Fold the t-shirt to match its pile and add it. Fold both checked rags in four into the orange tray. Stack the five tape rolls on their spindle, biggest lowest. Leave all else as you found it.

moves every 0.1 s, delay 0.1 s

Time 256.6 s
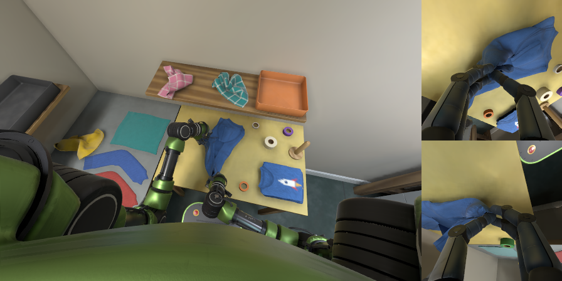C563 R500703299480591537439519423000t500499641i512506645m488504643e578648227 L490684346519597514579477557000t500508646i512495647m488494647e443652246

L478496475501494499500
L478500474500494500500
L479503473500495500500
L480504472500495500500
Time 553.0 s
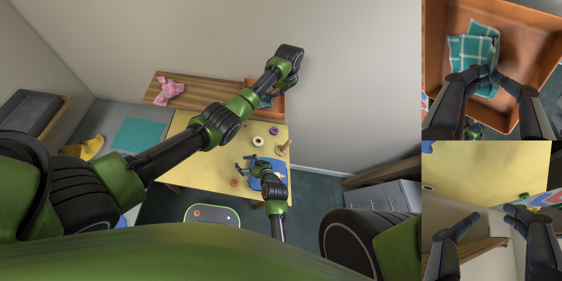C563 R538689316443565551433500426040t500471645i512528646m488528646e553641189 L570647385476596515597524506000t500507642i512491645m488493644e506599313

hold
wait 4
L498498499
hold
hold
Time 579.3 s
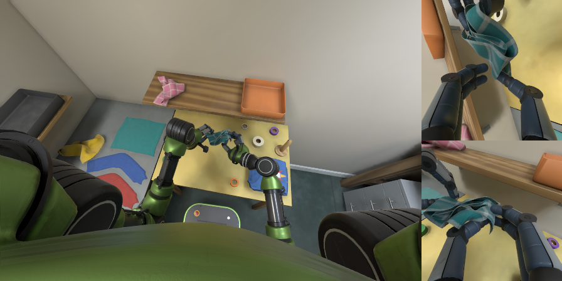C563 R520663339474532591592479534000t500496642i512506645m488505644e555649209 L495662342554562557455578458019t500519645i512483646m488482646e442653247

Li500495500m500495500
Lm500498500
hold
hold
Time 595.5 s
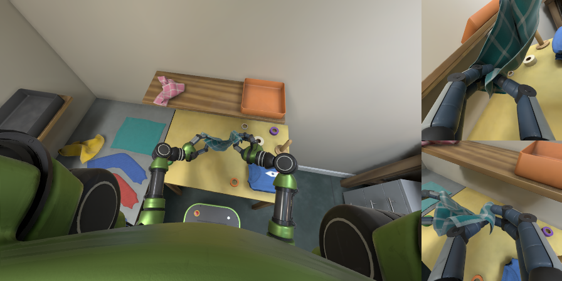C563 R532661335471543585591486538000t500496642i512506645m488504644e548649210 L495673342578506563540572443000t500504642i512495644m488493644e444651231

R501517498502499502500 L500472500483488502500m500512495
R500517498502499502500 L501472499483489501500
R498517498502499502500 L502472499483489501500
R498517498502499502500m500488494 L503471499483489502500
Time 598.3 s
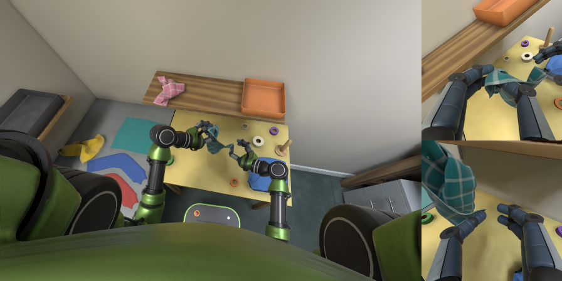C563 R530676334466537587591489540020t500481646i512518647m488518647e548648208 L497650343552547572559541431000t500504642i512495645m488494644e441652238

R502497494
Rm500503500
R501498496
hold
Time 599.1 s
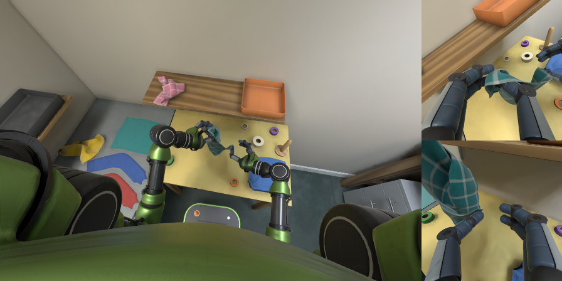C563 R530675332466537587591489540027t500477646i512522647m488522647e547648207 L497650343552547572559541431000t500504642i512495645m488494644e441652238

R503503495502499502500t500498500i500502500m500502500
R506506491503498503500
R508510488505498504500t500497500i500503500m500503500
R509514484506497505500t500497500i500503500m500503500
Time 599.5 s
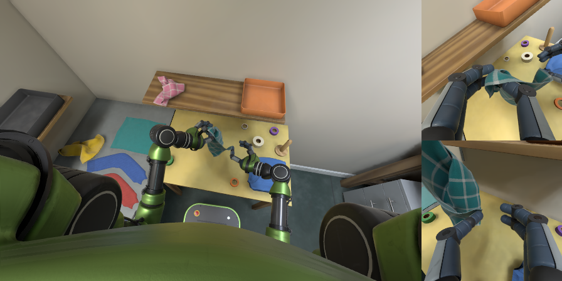C563 R532676331464534587591490541031t500475646i512523647m488524647e545648206 L497650343552547572559541431000t500504642i512495645m488494644e441652238

R509517482507496506500t500497500i500503500
R507516484506496506500t500497500i500503500m500503500
hold
R501505495502499502500
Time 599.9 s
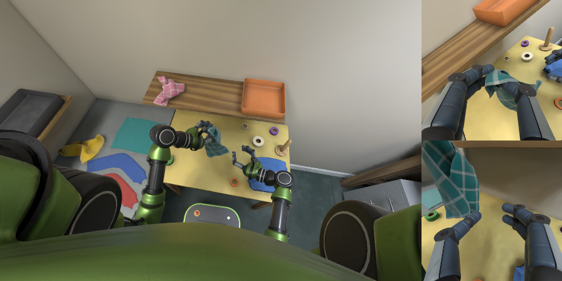C563 R534681326459526587589493544037t500472646i512527647m488527647e541647207 L497650343552547572559541431000t500504642i512495645m488494644e441652238

hold
hold
hold
hold
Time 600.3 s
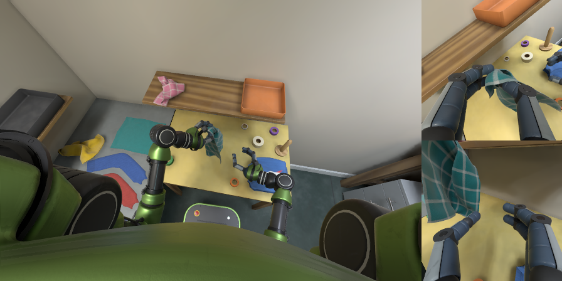C563 R534682325458524587589493545039t500471646i512528647m488528647e541647207 L497650343552547572559541431000t500504642i512495645m488494644e441652238

hold
hold
hold
hold
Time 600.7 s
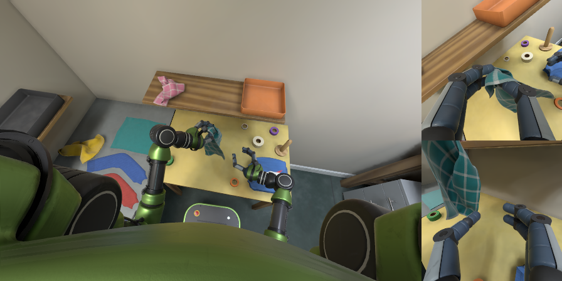C563 R534682325458524587589493545039t500471646i512528647m488528647e541647207 L497650343552547572559541431000t500504642i512495645m488494644e441652238

hold
hold
hold
hold
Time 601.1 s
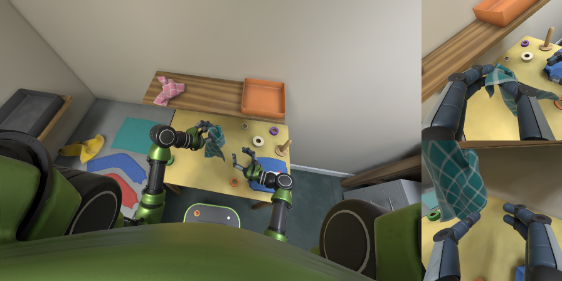C563 R534682325458525587589493545039t500471646i512528647m488528647e541647207 L497650343552547572559541431000t500504642i512495645m488494644e441652238

hold
hold
hold
hold
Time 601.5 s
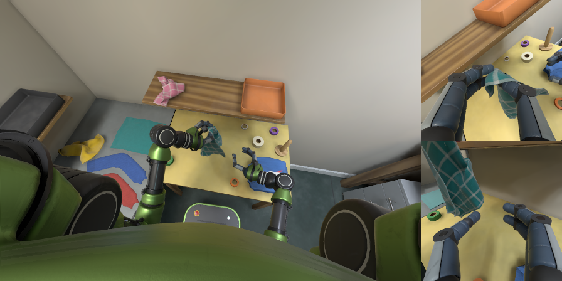C563 R534682325458525587589493545039t500471646i512528647m488528647e541647207 L497650343552547572559541431000t500504642i512495645m488494644e441652238

hold
hold
hold
hold
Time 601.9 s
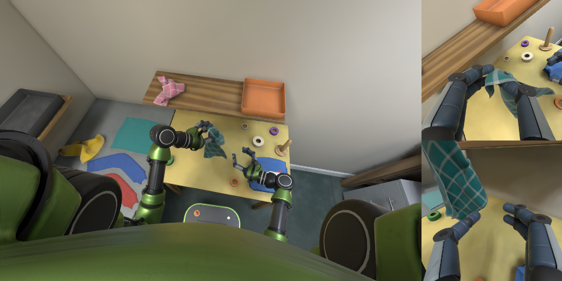C563 R534682325458525587589493545039t500471646i512528647m488528647e541647207 L497650343552547572559541431000t500504642i512495645m488494644e441652238

hold
hold
hold
hold
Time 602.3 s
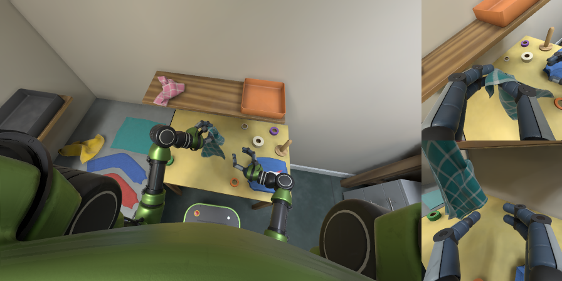C563 R534682325458525587589493545039t500471646i512528647m488528647e541647207 L497650343552547572559541431000t500504642i512495645m488494644e441652238

hold
hold
hold
hold
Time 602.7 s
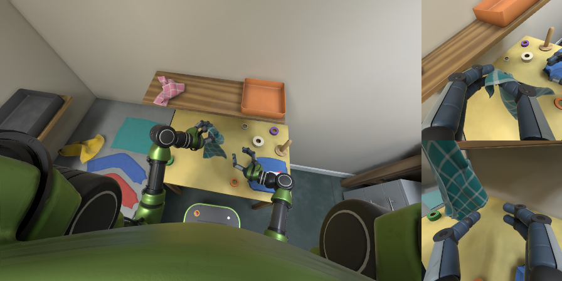C563 R534682325458525587589493545039t500471646i512528647m488528647e541647207 L497650343552547572559541431000t500504642i512495645m488494644e441652238

hold
hold
hold
hold
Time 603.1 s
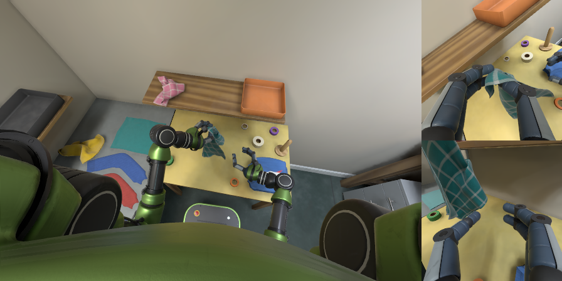C563 R534682325458525587589493545039t500471646i512528647m488528647e541647207 L497650343552547572559541431000t500504642i512495645m488494644e441652238

hold
hold
hold
hold
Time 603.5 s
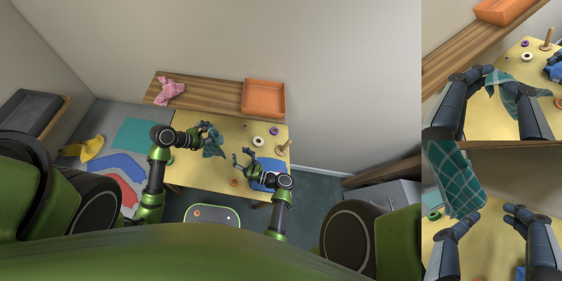C563 R534682325458525587589493545039t500471646i512528647m488528647e541647207 L497650343552547572559541431000t500504642i512495645m488494644e441652238

hold
hold
hold
hold
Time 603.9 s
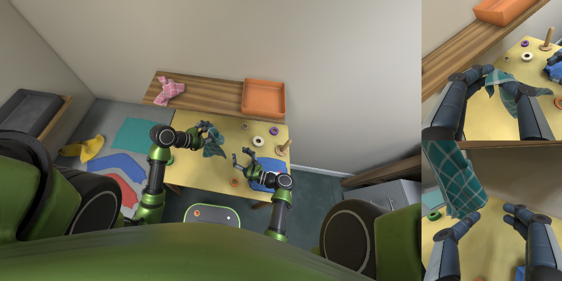C563 R534682325458525587589493545039t500471646i512528647m488528647e541647207 L497650343552547572559541431000t500504642i512495645m488494644e441652238

hold
hold
hold
hold
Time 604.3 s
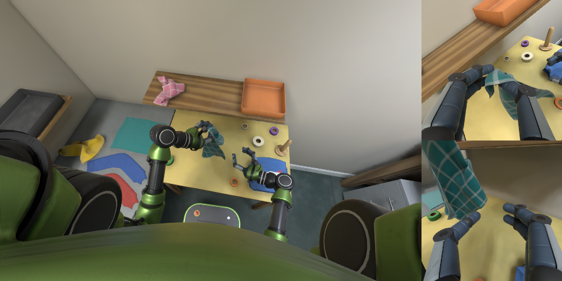C563 R534682325458525587589493545039t500471646i512528647m488528647e541647207 L497650343552547572559541431000t500504642i512495645m488494644e441652238

hold
hold
hold
hold
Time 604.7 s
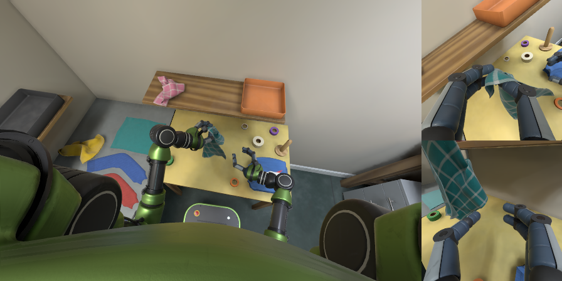C563 R534682325458525587589493545039t500471646i512528647m488528647e541647207 L497650343552547572559541431000t500504642i512495645m488494644e441652238

hold
hold
hold
hold
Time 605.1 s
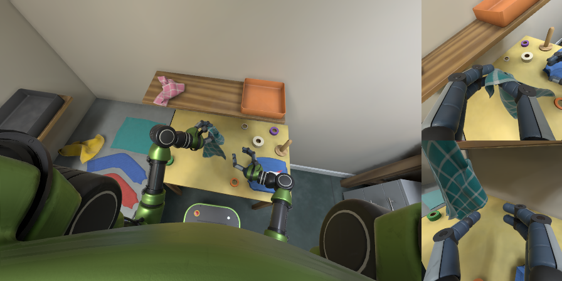C563 R534682325458525587589493545039t500471646i512528647m488528647e541647207 L497650343552547572559541431000t500504642i512495645m488494644e441652238

hold
hold
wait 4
R499498497499500500500t500501500m500499500
R497496495497499500500t500500499
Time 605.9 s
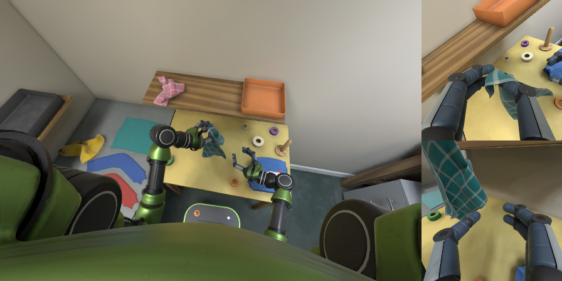C563 R534682325458525587589493545039t500471646i512528647m488528647e541647207 L497650343552547572559541431000t500504642i512495645m488494644e441652238

R494493492494498499500
R490490489492496499500t500499500m500501500
R487488485489495498500
R484487483487494498500
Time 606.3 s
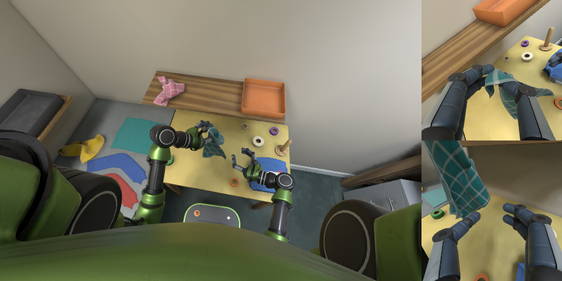C563 R532680323456531584588496547039t500471645i512528647m488527647e541646204 L497650343552547572559541431000t500504642i512495645m488494644e441652238

R481488481488493497500
R479491481490491497500
R480494482493490497500
R482496485495491497500
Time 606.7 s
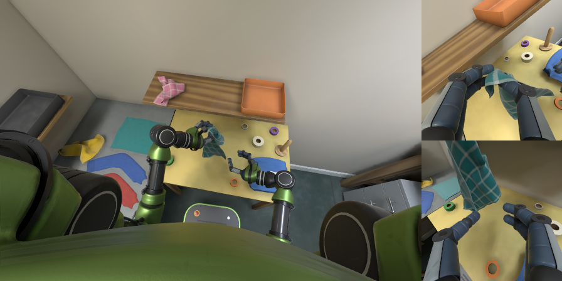C563 R526677317451542576584500554040t500471646i512528647m488528647e543646202 L497650343552547572559541431000t500504642i512495645m488494644e441652238

R486497488497493498500
R490498491498495498500
R494499495
R497499497499498500500
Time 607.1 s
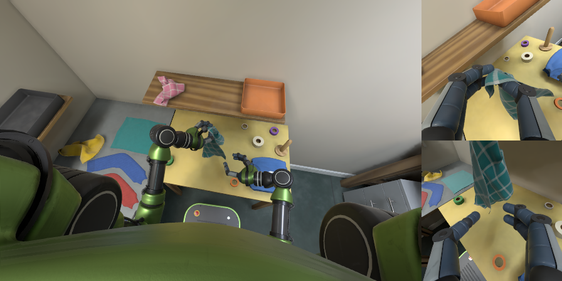C563 R521676313446547570579500561040t500471646i512528647m488528647e545645201 L497650343552547572559541431000t500504642i512495645m488494644e441652238

hold
hold
hold
R499501501
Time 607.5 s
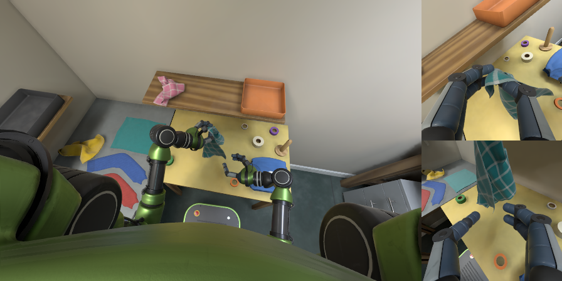C563 R521676313445547569579500562040t500471646i512528647m488528647e545646201 L497650343552547572559541431000t500504642i512495645m488494644e441652238

R497502503t500501500i500499500m500499500
R495504506
R493506509
R491508512t500505499i500496499m500496499
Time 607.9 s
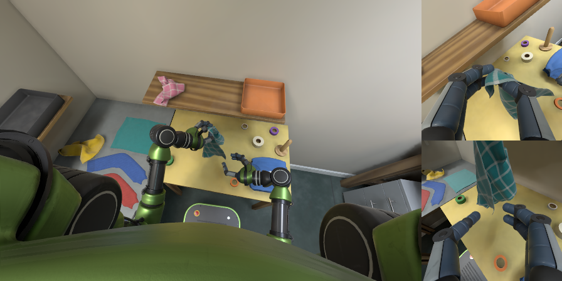C563 R519677315445547569579500562039t500471646i512527647m488527647e546646202 L497650343552547572559541431000t500504642i512495645m488494644e441652238

R489509514t500501500i500499500m500499500
R488509515t500504499i500497499m500496499
R488510515500500499500t500500501i500500501m500499500
R489509514t500504499i500497499m500497499
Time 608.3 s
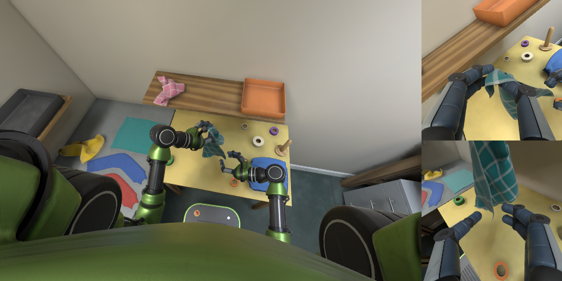C563 R516680319445547569579500562033t500474645i512525646m488525646e550648206 L497650343552547572559541431000t500504642i512495645m488494644e441652238

R490508512t500499500i500501500m500501500
R492506509t500501500i500499500m500499500
R494504506t500499500
R497502504
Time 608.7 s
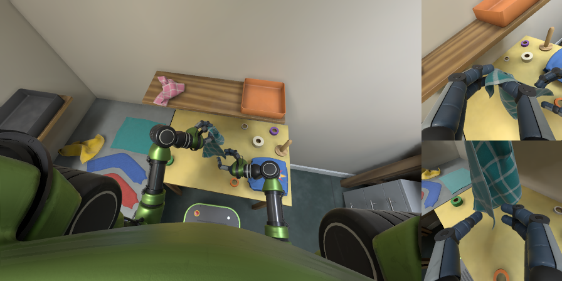C563 R513683323446547569579500562032t500475645i512524647m488524646e552649209 L497650343552547572559541431000t500504642i512495645m488494644e441652238

R498501501
hold
hold
R500500499
hold
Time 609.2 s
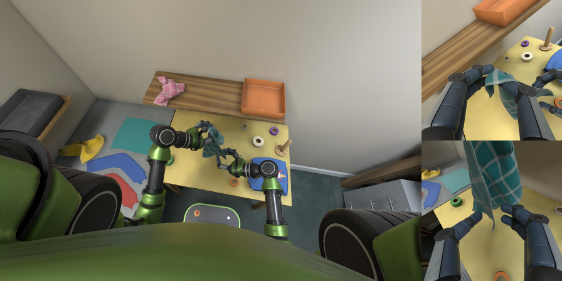C563 R513683323446547569579500562032t500475645i512524647m488524646e552649210 L497650343552547572559541431000t500504642i512495645m488494644e441652238

Rt500501500i500498500m500499500
Rt500506499i500494499m500495499
Rt500502500i500498500m500499500
Rt500507498i500494498m500494499
Rt500499500i500499500m500500501
Rt500505499i500496499m500496499
Rt500499502i500501501m500501501
Rt500502500i500498500m500498500
Rt500500501i500500501
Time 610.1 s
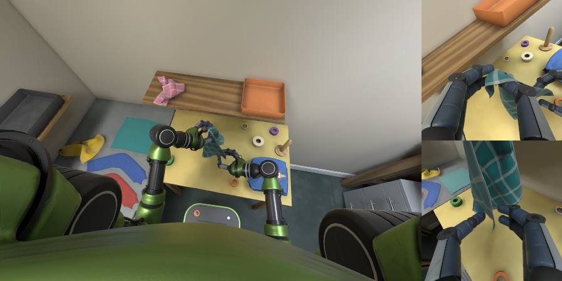C563 R513683323446547569579500562018t500482645i512517646m488517646e552649210 L497650343552547572559541431000t500504642i512495645m488494644e441652238

Rt500504499i500497499m500496499
Rt500502501i500498501m500498501
Rt500504499i500496499m500496499
Rt500511496i500491497m500491497
Rt500500501i500500501m500499500
Rt500499501i500501501
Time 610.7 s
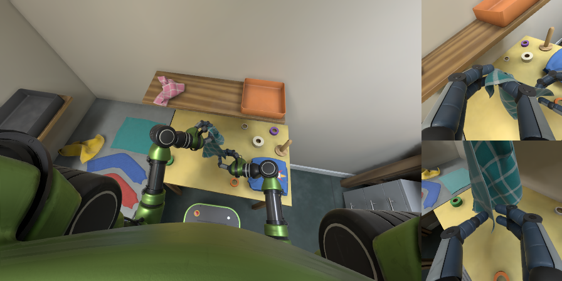C563 R513683323446547569579500562007t500488644i512512645m488512645e552649210 L497650343552547572559541431000t500504642i512495645m488494644e441652238

Rt500501500i500499500m500499500
Rt500499500i500500501m500501500
Rt500506498i500495499m500496499
Rt500499501i500500501m500499501
Rt500504499i500496499m500497500
Rt500498502i500501501m500500501
Rt500503499i500496499m500498499
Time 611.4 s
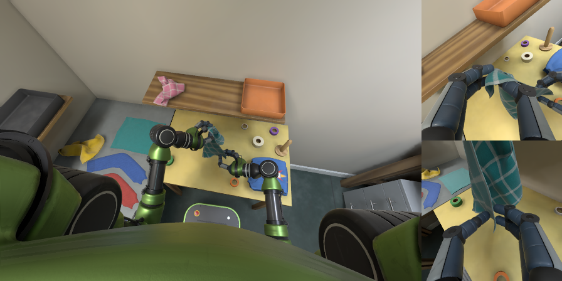C563 R513683323446547569579500562004t500489644i512510646m488511646e552649210 L497650343552547572559541431000t500504642i512495645m488494644e441652238

Rt500500502i500500501m500499501
Rt500504499i500496499m500497499
Rt500508496i500493497m500493497
Rt500512494i500490496m500490496
Rt500515492i500487494m500487495
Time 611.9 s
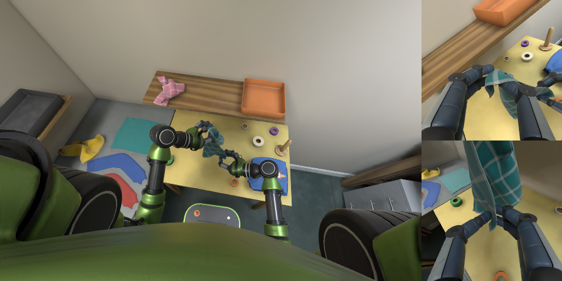C563 R513683323446547569579500562000t500494643i512506645m488507644e552649210 L497650343552547572559541431000t500504642i512495645m488494644e441652238

Rt500516492i500486494m500487495
Rt500516491m500487494
hold
hold
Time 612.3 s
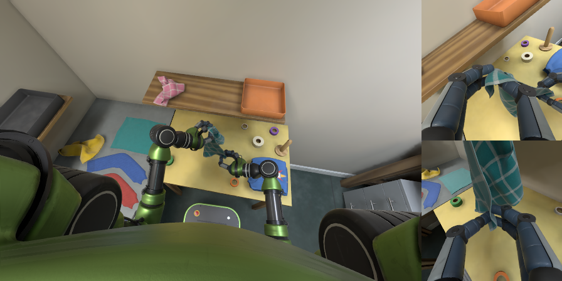C563 R513683323446547569579500562000t500495642i512505645m488505644e552649210 L497650343552547572559541431000t500504642i512495645m488494644e441652238

hold
hold
hold
hold
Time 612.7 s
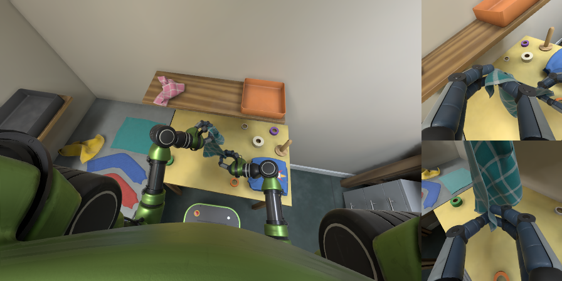C563 R513683323446547569579500562000t500495642i512505645m488505644e552649210 L497650343552547572559541431000t500504642i512495645m488494644e441652238

hold
hold
hold
hold
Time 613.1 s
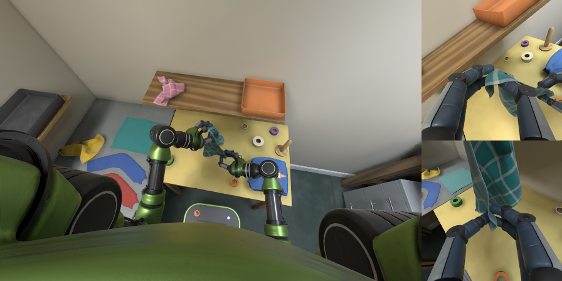C563 R513683323446547569579500562000t500495642i512505645m488505644e552649210 L497650343552547572559541431000t500504642i512495645m488494644e441652238

hold
hold
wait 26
R500498499501500499500 L498500499500500501500
R500497499501499497500 L496500499501500503500
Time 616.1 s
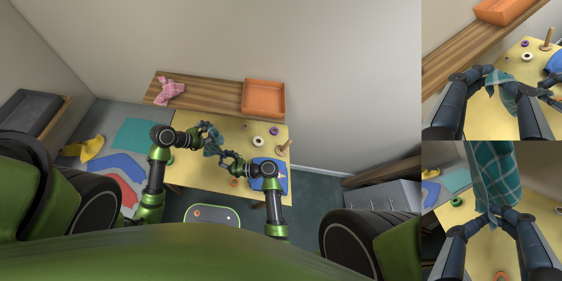C563 R513683323446547569579500562000t500495642i512505645m488505644e552649210 L497650343552547572559541430000t500504642i512495645m488494644e441652238

R500495498502499493500 L492501499501501505500
R500494498502499490500 L489502499502501507500
R500492498503499487500 L485503498502501509500
R500491498503498485500i500487494 L482504497503501510500
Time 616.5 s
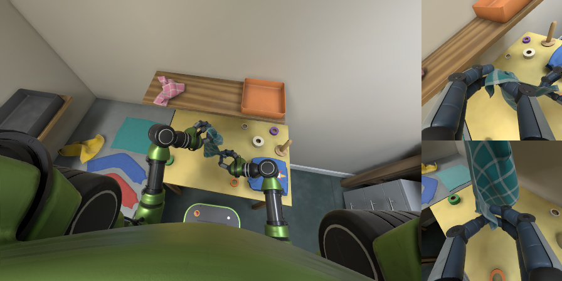C563 R513681323450551570577491563000t500495642i512505645m488505644e553649209 L494650343549549572555546431000t500504642i512495645m488494644e442652238

R500490497503498484500 L481505496503502512500
R500489497503498483500 L480505496503502512500
R500490497503498483500 L480506496503502513500
R500490497504498482500 L481507495503501512500
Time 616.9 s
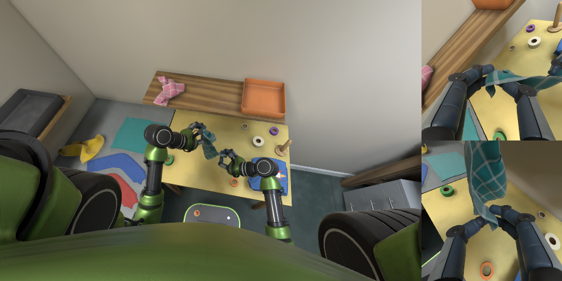C563 R513679322458557570573475564000t500495642i512505645m488505644e556649209 L487652342544552573547555431000t500504642i512496645m488494644e442652237

R499491498504498482500 L481507495503501512500
R499491498504498483500 L482507494503501512500
R499492498503498483500 L482507493503501513500
R499492498503498483500 L482508493502502513500
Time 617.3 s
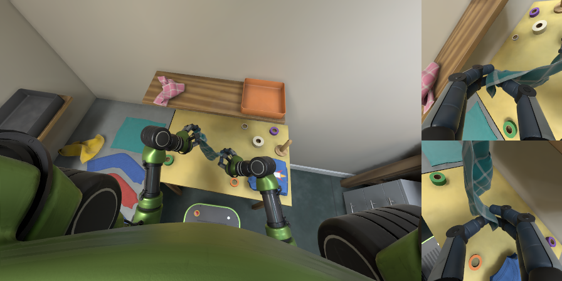C563 R513676322468562572565459564000t500495642i512504644m488505644e559649210 L481655340538555574538564433000t500504642i512496645m488494644e442651235

R499493498503498482500 L483508493503502513500
R498493498504498483500 L483508493503502513500
R498494498504499483500 L484509492503501513500
R498494497504498483500 L484509492503501512500
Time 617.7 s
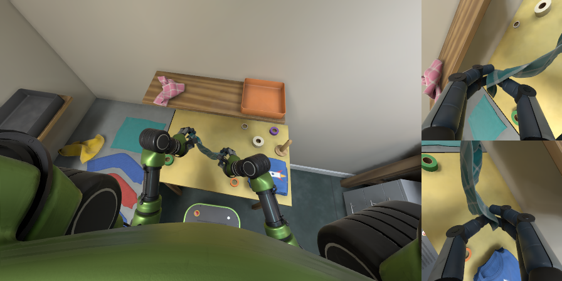C563 R513674322478564574554445564000t500495642i512504644m488505644e563650213 L476658338531558575527570434000t500504642i512496645m488494644e441651231

R498495497503498482500 L484510491503501512500
R497495498503498482500 L484511490503502512500
R496495498503498482500 L484512489503502513500
R495495499504498483500 L484512489503501513500
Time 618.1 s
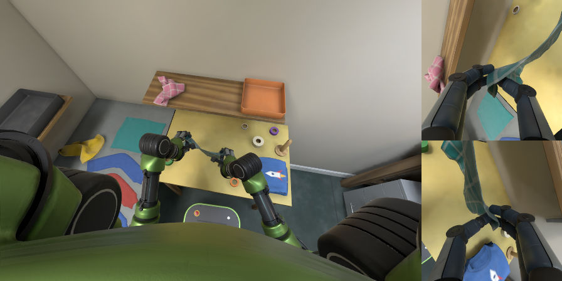C563 R512673321490565576540433563000t500495642i512504644m488505644e565651218 L470661336525559577516576437000t500504642i512496645m488494644e440649226

R495495498504498483500 L485512488503501513500
R495496499504498483500 L485513488503501512500
R495496498503499483500 L486513487503502512500
R495497498503499483500 L486514487503502512500
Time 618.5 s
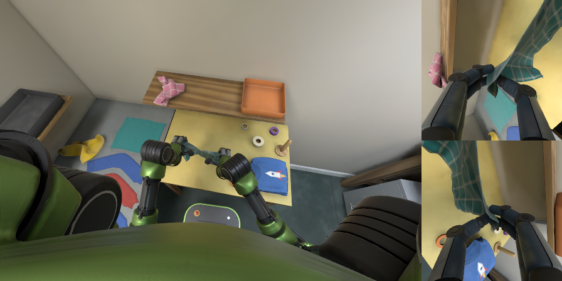C563 R511671321500562578525424560000t500495642i512504644m488505644e565652223 L465665332518559578505579439000t500504642i512496645m488494644e437647220

R495498499503499484500 L487513487503501512500
R496498499502498486500 L489512489503501510500
R496498499502498489500t500515492 L492509491502501508500
R497499499501499492500 L494507493501501506500
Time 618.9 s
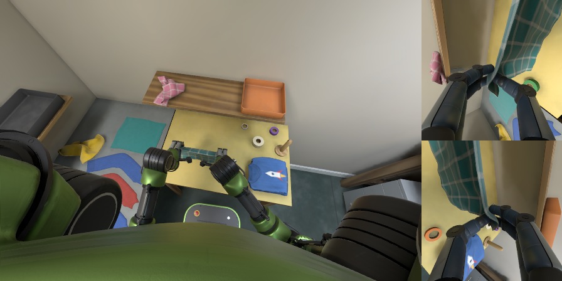C563 R510671321509559580511420558000t500495642i512504644m488505644e563652228 L461670328512559580494581442000t500504642i512496645m488494644e434644214

R499500499501500495500
L498502497
hold
hold
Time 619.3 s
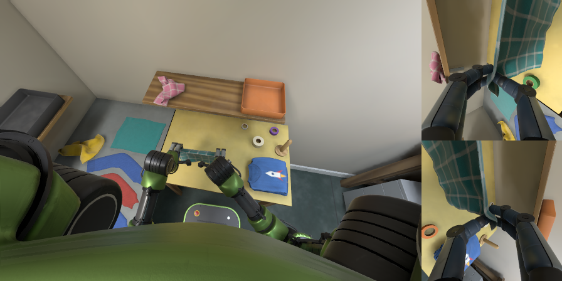C563 R510671321511559580508419558000t500496642i512504644m488505644e563653229 L461671328511559580492581442000t500504642i512496645m488494644e433643212

hold
hold
hold
hold
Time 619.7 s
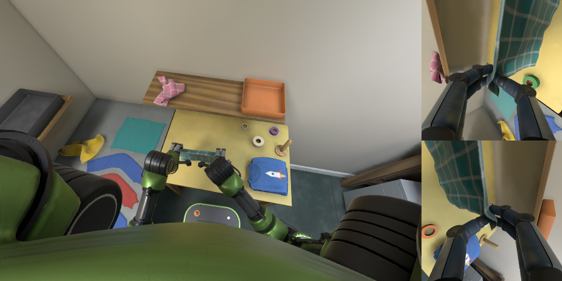C563 R509671321511559580508419558000t500496642i512504644m488505644e562653229 L460671328511559580492581442000t500504642i512496645m488494644e433643212

hold
hold
hold
hold
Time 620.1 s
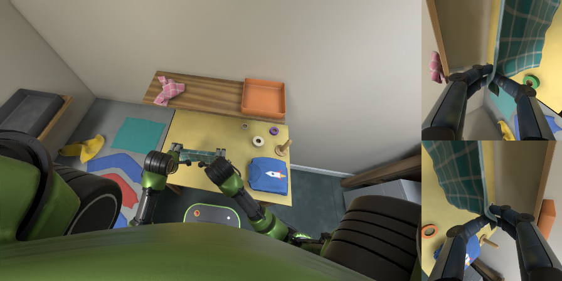C563 R510671321511559580508419558000t500496642i512504644m488505644e562653229 L461671328511559580492581442000t500504642i512496645m488494644e433643212

hold
hold
hold
hold
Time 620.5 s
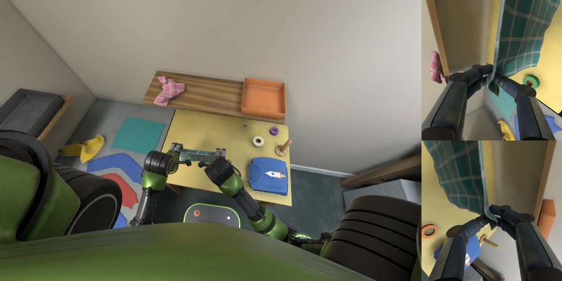C563 R510671321511559580508419558000t500496642i512504644m488505644e562653229 L461671328511559580492581442000t500504642i512496645m488494644e433643212

hold
hold
hold
hold
